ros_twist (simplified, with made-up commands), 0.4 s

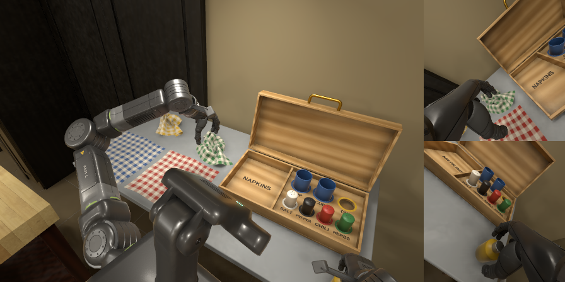R 384 -241 55, 0 0 -100, 99 17 0, 66, tips 15 6 125, 24 87 125, 7 87 125, -10 40 66, -22 39 60. L 499 300 214, 0 0 -100, -100 0 0, 72, tips 15 -3 124, 24 -90 125, 7 -90 125, -10 -41 66, -22 -40 59. Base. Camera -24 -144 724, 61 49 -62, 62 -78 -1

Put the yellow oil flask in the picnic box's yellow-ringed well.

right_twist: {linear: {x: 0.000, y: 0.000, z: -0.001}, angular: {x: 0.00, y: 0.00, z: 0.00}}
right_gripper: {position: 0.057}
right_thumb: {thumb_x: 0.000, thumb_y: 0.011, thumb_z: 0.000}
right_index: {index_x: 0.000, index_y: -0.013, index_z: 0.000}
right_middle: {middle_x: 0.000, middle_y: -0.013, middle_z: 0.002}
right_ring: {ring_x: 0.000, ring_y: 0.000, ring_z: 0.000}
right_little: {little_x: 0.000, little_y: 0.000, little_z: 0.000}
left_twist: {linear: {x: 0.000, y: 0.000, z: 0.000}, angular: {x: 0.00, y: 0.00, z: 0.00}}
left_gripper: {position: 0.072}
left_thumb: {thumb_x: 0.000, thumb_y: 0.000, thumb_z: 0.000}
left_index: {index_x: 0.000, index_y: 0.000, index_z: 0.000}
left_middle: {middle_x: 0.000, middle_y: 0.000, middle_z: 0.000}
left_ring: {ring_x: 0.000, ring_y: 0.000, ring_z: 0.000}
left_little: {little_x: 0.000, little_y: 0.000, little_z: 0.000}
cmd_vel: {linear: {x: 0.000, y: 0.000}, angular: {z: 0.000}}
